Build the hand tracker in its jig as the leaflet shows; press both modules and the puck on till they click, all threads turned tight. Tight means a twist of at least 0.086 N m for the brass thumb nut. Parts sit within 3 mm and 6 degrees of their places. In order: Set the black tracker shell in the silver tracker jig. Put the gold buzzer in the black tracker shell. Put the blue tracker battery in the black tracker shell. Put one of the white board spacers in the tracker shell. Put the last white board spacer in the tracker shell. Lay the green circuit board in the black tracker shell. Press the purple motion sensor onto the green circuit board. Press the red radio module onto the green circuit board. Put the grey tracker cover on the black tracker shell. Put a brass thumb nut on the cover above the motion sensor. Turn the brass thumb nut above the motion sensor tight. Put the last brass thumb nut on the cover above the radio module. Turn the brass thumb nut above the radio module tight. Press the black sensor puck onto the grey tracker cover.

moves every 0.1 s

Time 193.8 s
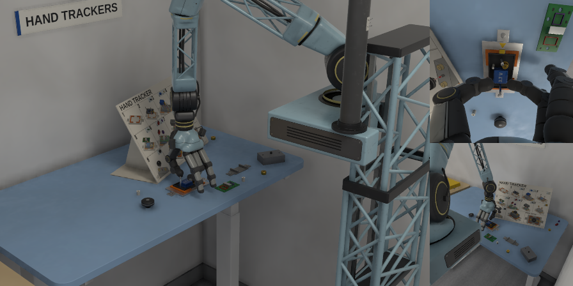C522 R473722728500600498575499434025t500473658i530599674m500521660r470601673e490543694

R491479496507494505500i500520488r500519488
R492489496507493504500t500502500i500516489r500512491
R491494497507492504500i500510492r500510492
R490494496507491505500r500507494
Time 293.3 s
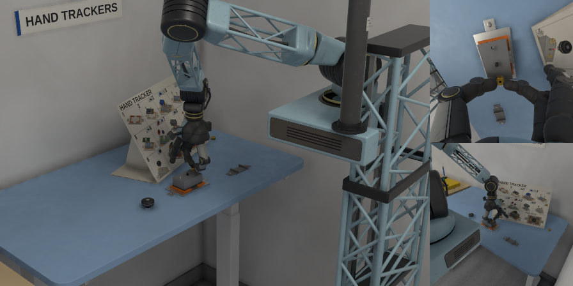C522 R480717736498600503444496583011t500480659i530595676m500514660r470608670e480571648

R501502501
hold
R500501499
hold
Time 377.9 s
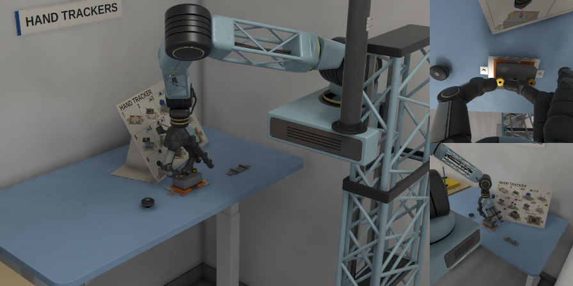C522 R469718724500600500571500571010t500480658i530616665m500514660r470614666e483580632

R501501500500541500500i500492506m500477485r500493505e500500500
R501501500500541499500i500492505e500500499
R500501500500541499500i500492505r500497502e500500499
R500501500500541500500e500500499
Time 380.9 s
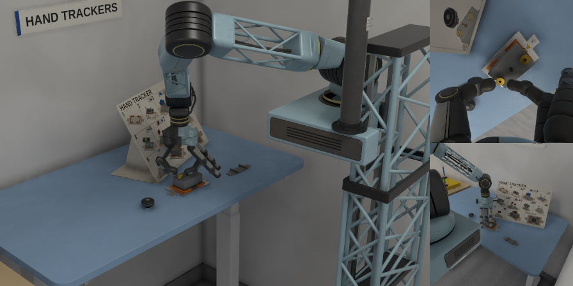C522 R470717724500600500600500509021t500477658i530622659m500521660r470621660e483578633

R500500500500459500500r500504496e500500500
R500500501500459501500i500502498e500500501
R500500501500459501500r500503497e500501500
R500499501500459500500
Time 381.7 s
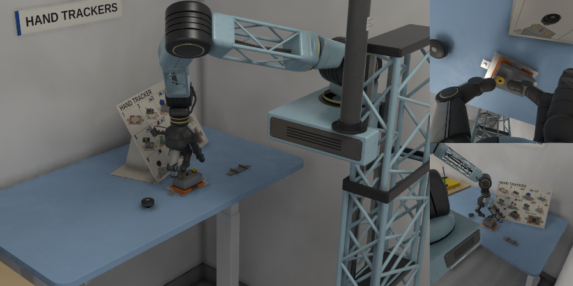C522 R469717724500600500525500597020t500477658i530623659m500521660r470619662e483578633

R500501500500459500500r500503497e499503501
R500501500500465500500
R500502500500474500500r500503497
R500501500500485500500r500507494e500502501
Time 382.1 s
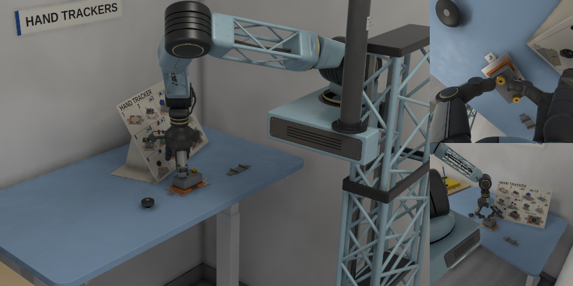C522 R469718724500600500479500598020t500477658i530623659m500521660r470617663e483578633

R500501501500494500500
R500500500
Rr500503497
Ri500502498
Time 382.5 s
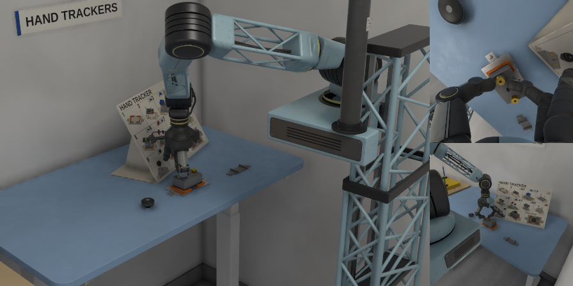C522 R469718724500600500476500597020t500477658i530623659m500521660r470624657e483579633

R500500500500501500500t500504500m500496500
R500501500500503500500t500505500m500495500
R501501501500504500500m500495500
R501500501500505500500t500504500m500495500
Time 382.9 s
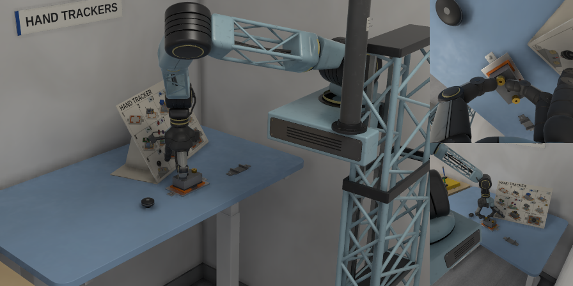C522 R469718724500600500480500598013t500480658i530622660m500516660r470625657e483579633

R501500501500510500500t500499500m500495500
R500500501500518500500m500495500e499502501
R500500501500527500500t500503498i500502498m500495497r500499501
R501501500500535500500t500510494i500499501m500488492r500494505e500501499
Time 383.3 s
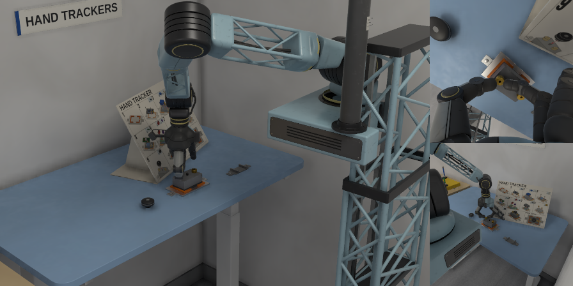C522 R469718724500600500512500599011t500479659i530621660m500514660r470624657e482579634

R501501500500539500500t500515491i500495504m500481487r500493506e500502499
R501501500500541500500t500516491i500492506m500479486r500492506
R501501500500541500500t500517491i500491507m500478486r500492506e500500500
R501501500500541500500i500492506r500492506e500502499
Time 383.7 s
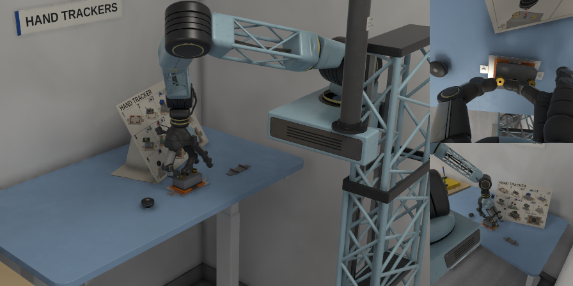C522 R470718724499600500566500575011t500480658i530614666m500514660r470615665e483578634

R500501501500541499500i500492505r500492505e500501498
R500501501500541499500i500495503r500492505e500500499
R501501501500541500500i500496502m500477485r500492505e500500499
R501501501500541500500i500494503r500492505
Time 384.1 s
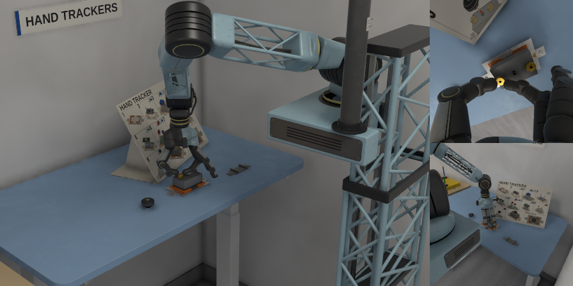C522 R470718724499600500597500523011t500480659i530606671m500514660r470605671e483578633

R500501501500541500500r500492505e499501501
R500501501500541499500i500494503r500492504e499504500
R501501501500541499500i500494503
R501501502500541500500e500500500
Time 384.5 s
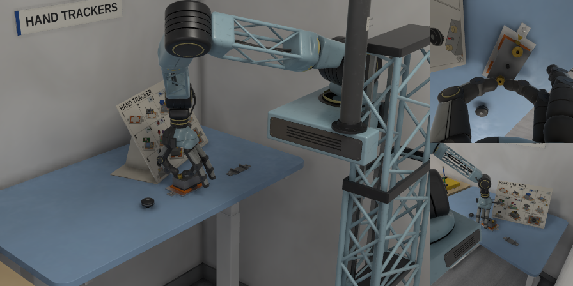C522 R469718723500600500593500463011t500480659i530599674m500514660r470597675e483578633

R501501502500541500500i500495502r500497501
R501501502500541499500e499503500
R500501502500541499500
R501501502500541500500e499502500
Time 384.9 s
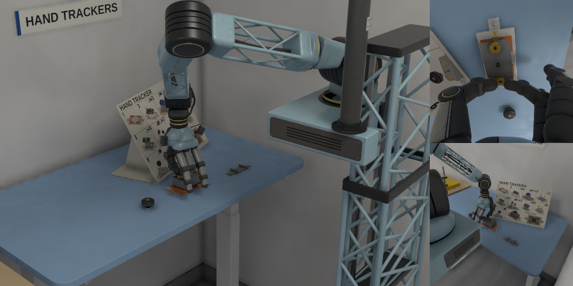C522 R469718723500600500555500417011t500481659i530595676m500515661r470594676e483578633

R501501502500534500500
R501501502500518500500
hold
hold
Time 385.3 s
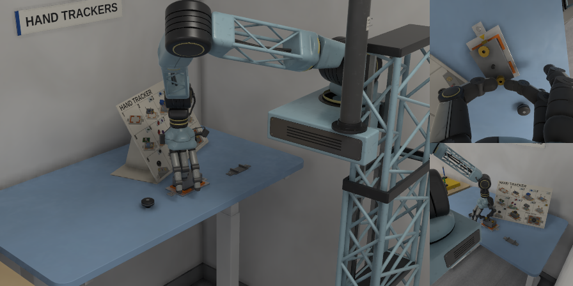C522 R469718723500600500534500406011t500481659i530595676m500515661r470594676e483578633

R501501502500498500500t500513493m500480488
R502500502500497500500t500505497m500492496
R502499502500493500500t500499500m500499500
R502498502500488500500m500501500e500502499
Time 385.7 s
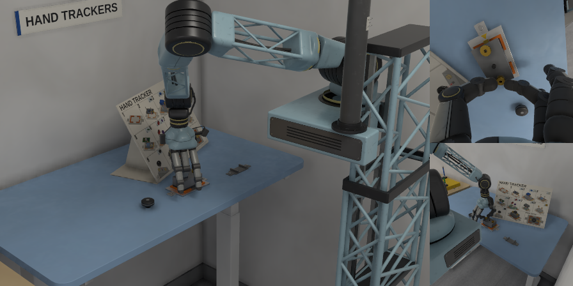C522 R469718723500600500540500408011t500481659i530595676m500515661r470594676e483577633

R502498501500476500500t500498500
R501499501500464500500m500502500e500500500
R500499501500459500500t500497500i500509496m500504500r500509496
R501499500500459500500t500497500i500517491m500505500r500517491e500501500
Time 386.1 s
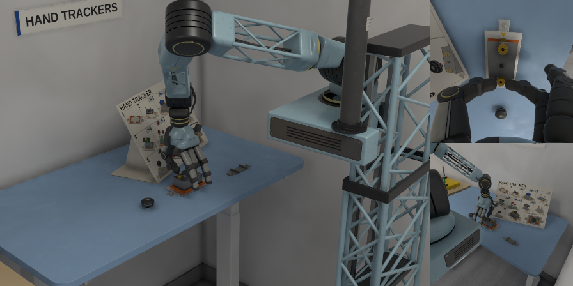C522 R469717724500600500580500440016t500479659i530599674m500518661r470598675e483577634

R501499500500459500500i500517490m500504499r500517491
R501500500500459500500t500499499i500516489r500516489e500501500
R500500501500459500500i500515489r500515489
R500500501500459500500r500512491e500501500
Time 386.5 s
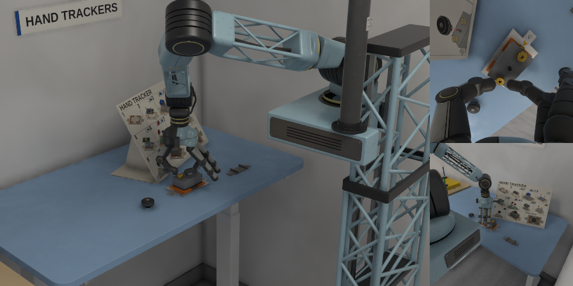C522 R470717724500600500600500497020t500477658i530620661m500521660r470620661e483577634

R500500501500459500500i500507494r500508494
R500500500500459500500e500501500
R500500500500459500500r500501499e500501500
R500500500500459500500e500501499
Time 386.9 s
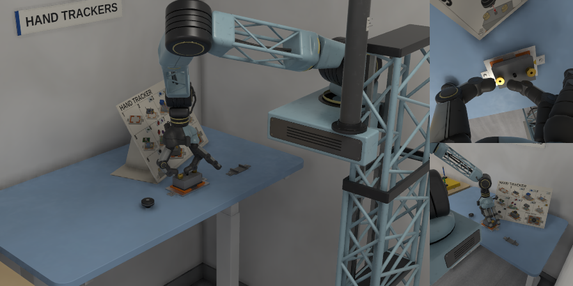C522 R470717724500600500584500555020t500477657i530624657m500521660r470624658e483577634

R500500501500459500500e499501502
R500500501500459500500e500500500
R500500500500459500500e500500501
R500500500499459500500e499500502
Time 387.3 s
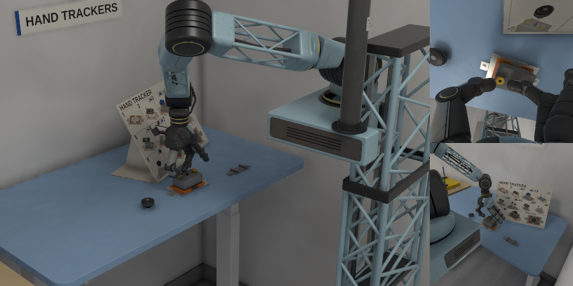C522 R469717724500600500537500593020t500477657i530624657m500521660r470624657e483577634

R500500500499459500500e499500501
R500501501500460500500
R500501500500467501500e500501500
R500502500500476501500
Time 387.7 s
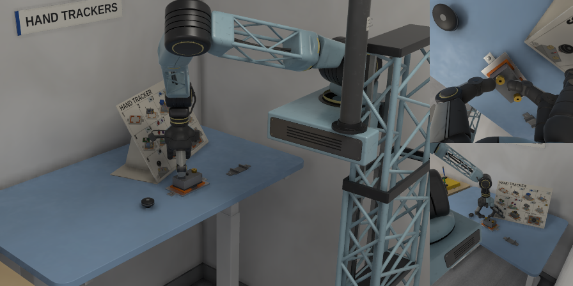C522 R469718724500600500484500599020t500477657i530624657m500521660r470624657e483577634

R500502500500487500500
R500500500500495500500
hold
hold
hold
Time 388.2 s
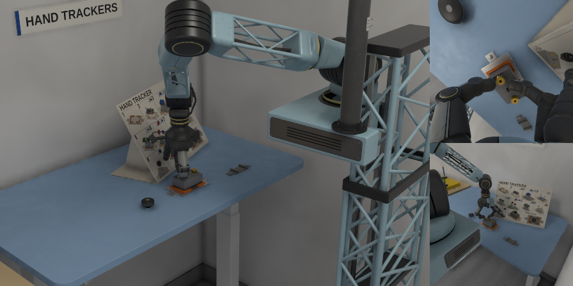C522 R469718724500600500476500597020t500477657i530624657m500521660r470624657e483577634

hold
hold
R500501500500502500500t500503500m500497500
R500501500500503500500t500505500m500495500
R500500500500504500500
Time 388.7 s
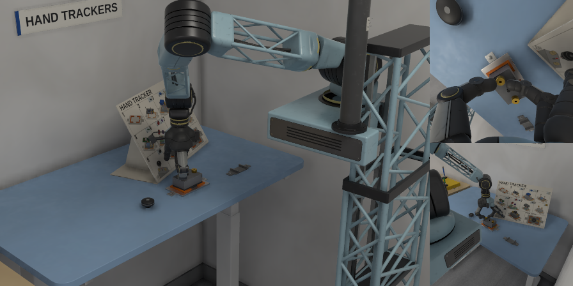C522 R469719724500600500479500598015t500480658i530624657m500518660r470624657e482578634

R500500500500507500500t500504500m500495500
R500500501500513500500t500498500m500495500e500501498
R500500501500521500500m500495500
R501500500500530500500t500502498i500499501m500496498r500499501e500502499
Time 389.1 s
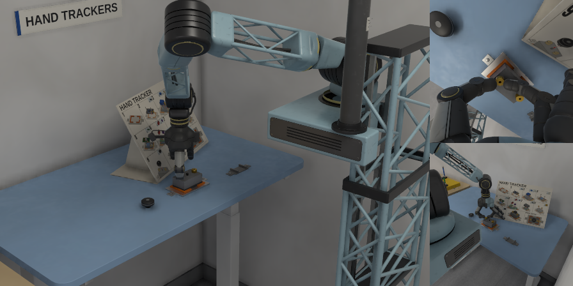C522 R469718724500600500503500600011t500479658i530624657m500513660r470624657e482578634

R501501500500537500500t500509495i500495504m500489493r500496503
R501501500500541500500t500515492i500493506m500482488r500493506e500501499
R501501500500541500500t500516491i500492506m500480486r500493506
R501501500500541499500t500517491i500492506m500478486r500492506e500501498
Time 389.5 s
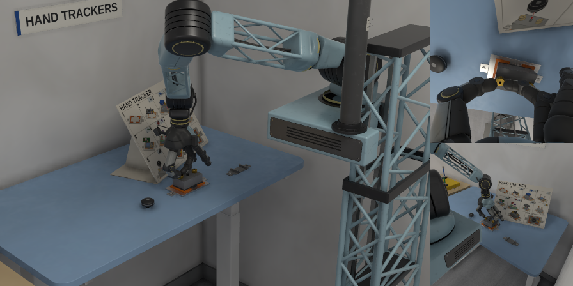C522 R470719724500600500559500581011t500480658i530617663m500514660r470618663e483577634

R501501500500541499500i500492506r500492506e499504500
R500501500500541500500i500492505r500492506
R500501501500541500500i500492505r500492505e500500499
R500501501500541500500i500492505r500492505
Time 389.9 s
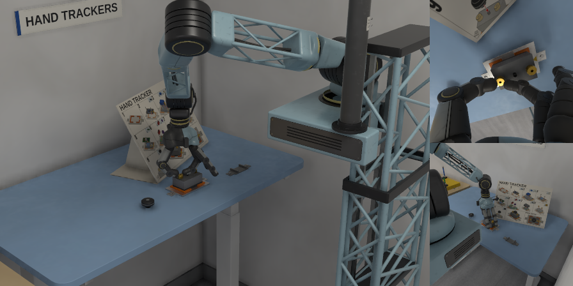C522 R470718724500600500595500532011t500480658i530608669m500514660r470608670e483577634

R501501500500541499500t500516491i500492505r500495503e500502499
R500501500500541500500i500492504r500494503
R500501500500541500500i500491504e499504500
R500501501500541500500
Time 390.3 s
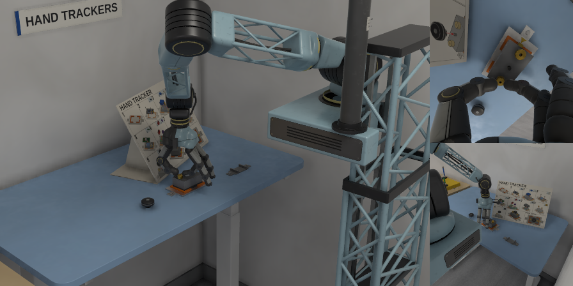C522 R469718724500600500596500472011t500480658i530598674m500514661r470601674e483577634

R500501501500541499500i500496502m500477485r500495502e500501498
R500501501500541499500
R500501501500541500500r500495502e499504501
R500502501500541500500
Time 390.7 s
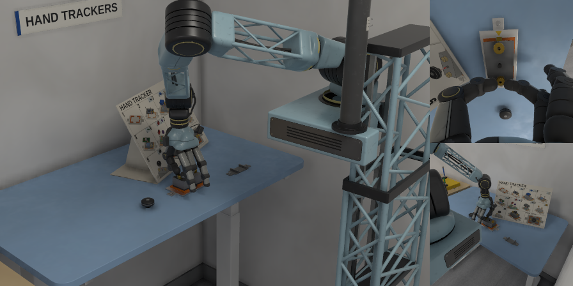C522 R469718723500600500562500422011t500481658i530595676m500515661r470596675e483577634

R500501501500540500500e499503501
R500501501500527500500
R500501501500511500500
hold
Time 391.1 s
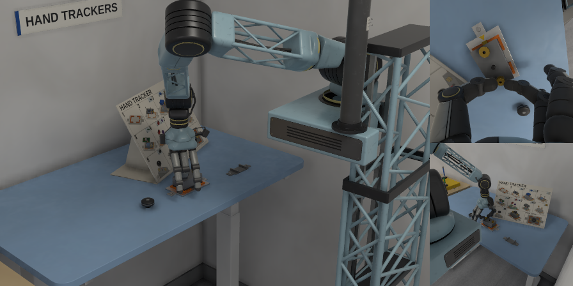C522 R469718723500600500534500406011t500481658i530595676m500515661r470595676e483578634

hold
R500501501500498500500t500509495m500485492
R500501501500497500500t500502499m500497499
R500500501500493500500t500499500m500501500
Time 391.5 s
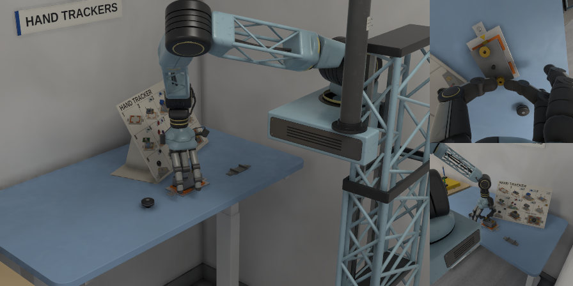C522 R469718723500600500536500407011t500481658i530595676m500515661r470595676e483577634

R500499501500488500500
R501498501500476500500t500498500e500501501
R501498501500465500500m500502500
R501498500500459500500t500495500m500504500e501499499
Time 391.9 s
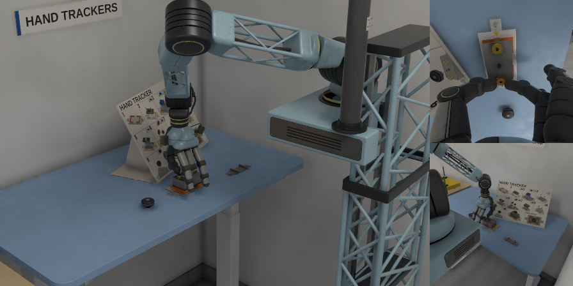C522 R469718724500600500570500428014t500479658i530595676m500516661r470595676e483577634

R501499501500458500500t500497500i500513493m500505500r500513493
R501500501500459500500i500520489r500517491e500500500
R500500501500459500500r500517490
R500500500500459500500i500514490m500501499r500516489e500500499
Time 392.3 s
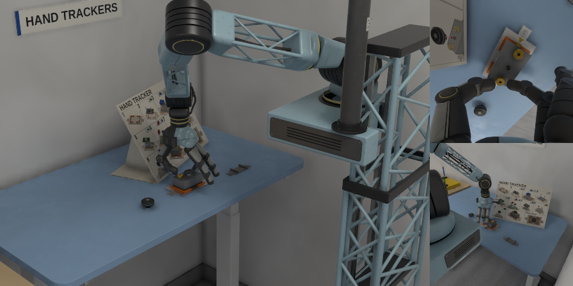C522 R469718724500600500598500482021t500477658i530613666m500521661r470612667e483576634

R500499500500459500500i500512491r500513490e500501499
R501500500500459500500t500501500r500510492
R500500501500459500500i500506495r500506495e499501503
R500500501500459500500e500501500
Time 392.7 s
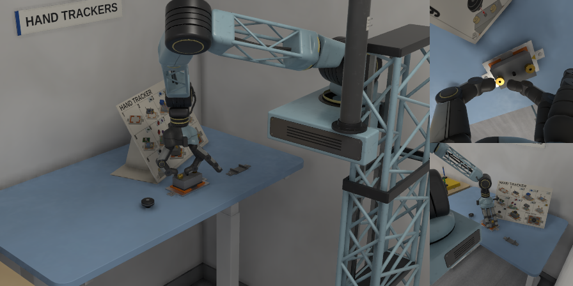C522 R470718724500600500591500542020t500477658i530623658m500521660r470623658e483576635

R500500500500459500500i500501499e500501500
R501500500500459500500e500500501
R500500501500459500500e500499501
R500500501499459500500e499500502
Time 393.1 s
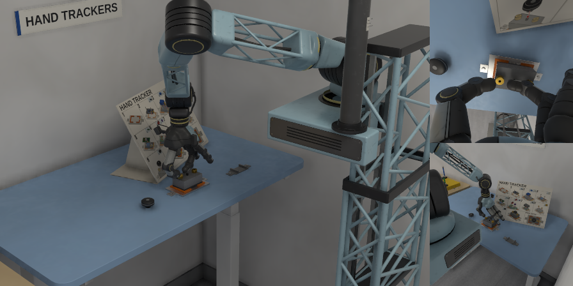C522 R469718724500600500550499586020t500477658i530625657m500521660r470624657e483576635

R500499500499459500500
R500500500500459501500e500499501
R500501500500460501500
R500502500500467500500e499503501
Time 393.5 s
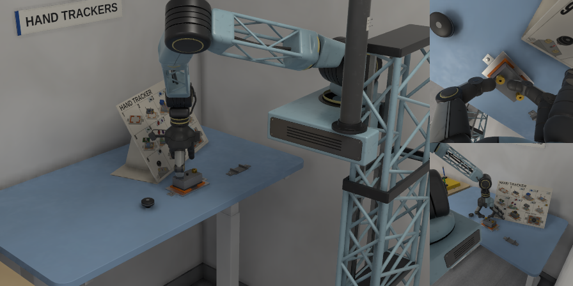C522 R469718724500600500493500600020t500477658i530625657m500521660r470624657e483576635

R499502500500476500500
R500501500500487500500
R500500500
hold
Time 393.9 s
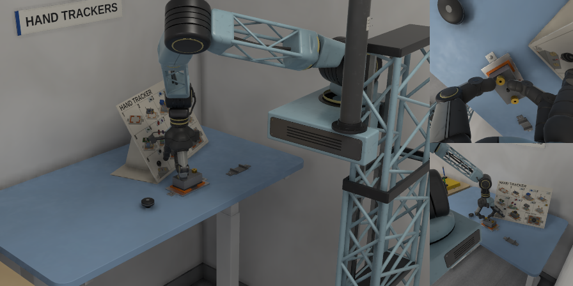C522 R469718724500600500477500597020t500477658i530625657m500521660r470624657e482576636

R500500500500500500500
hold
Rt500501500m500499500
R501500501500501500500t500504500m500496500
R501501501500503500500t500505500m500495500
R501501500500505500500m500495500
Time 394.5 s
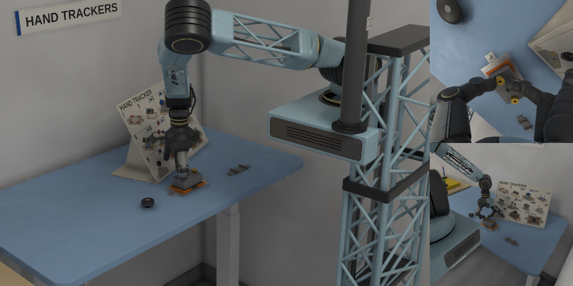C522 R469719724500600500478500598015t500480658i530625657m500518660r470624657e482576636

R500500500500506500500t500499500m500495500e500502498
R500500501500511500500m500495500
R500500501500519500500m500495500e500502499
R501500500500529500500t500504498i500498501m500495497r500499501
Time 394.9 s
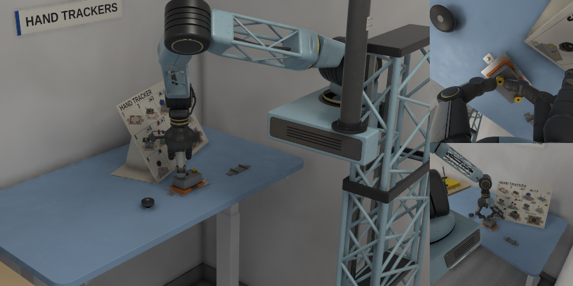C522 R469719725500600500496500600011t500479658i530625657m500513660r470624657e482577635

R501500500500536500500t500511495i500494505m500488492r500493506e500501499
R501501500500540500500i500493506m500488492
R500501500500541500500t500512494i500492506m500485491r500492506e500502499
R501501501500541500500t500512494i500492506r500492506
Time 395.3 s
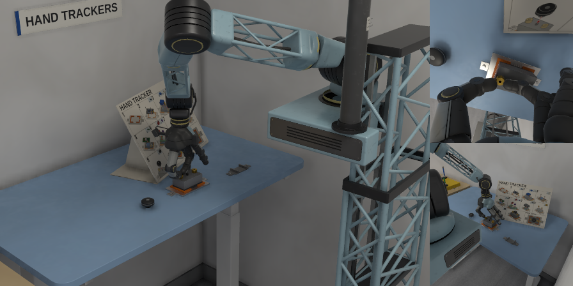C522 R470719724500600500550500586011t500480658i530618663m500514660r470618663e482577635

R500501501500541500500i500492506m500484490r500492506e500501498
R500501501500541499500t500513493i500492505m500483490r500492505
R500501501500541499500i500492505m500482489r500492505e499503500
R500501501500541500500t500514493i500492505r500494504
